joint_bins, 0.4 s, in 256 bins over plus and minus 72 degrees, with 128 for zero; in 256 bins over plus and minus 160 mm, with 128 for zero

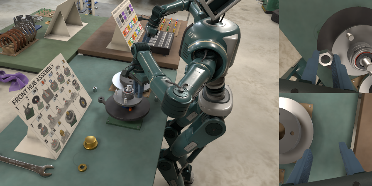R joints 109 72 -104 132 -96 74 41, 393 -245 196, 31 12 -94, 35 -94 0, 48. L joints 87 78 -77 136 -83 98 104, 305 289 198, -1 1 -100, 72 -69 -1, 23. Torso joints 408. Base. Camera 126 1195 845, 15 -81 -57, -97 -23 6

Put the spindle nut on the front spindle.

130 128 126 128 128 128 128 112 138 95 123 110 132 131 204 29 128 128 128 128
